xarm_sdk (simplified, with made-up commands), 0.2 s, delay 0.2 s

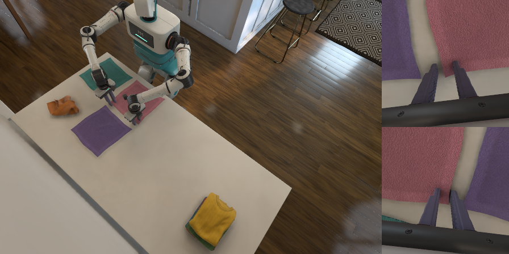R 510 48 815, -4 10 -99, 100 0 -4, 22. L 510 265 815, -3 -11 -99, -100 1 3, 33. Base. Camera 944 901 2128, -42 -23 -88, -61 79 9
right.set_servo_cartesian([509.8, 48.2, 815.4, -177.9, -5.9, 89.5])
right.set_gripper_position(148)
left.set_servo_cartesian([509.8, 265.5, 815.3, 178.3, -6.2, -90.3])
left.set_gripper_position(216)
base.move(0.0, 0.0, 0.0)

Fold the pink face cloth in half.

right.set_servo_cartesian([504.6, 47.9, 812.1, -177.8, -6.0, 89.5])
right.set_gripper_position(83)
left.set_servo_cartesian([503.2, 266.2, 811.3, 178.1, -6.2, -89.9])
left.set_gripper_position(77)
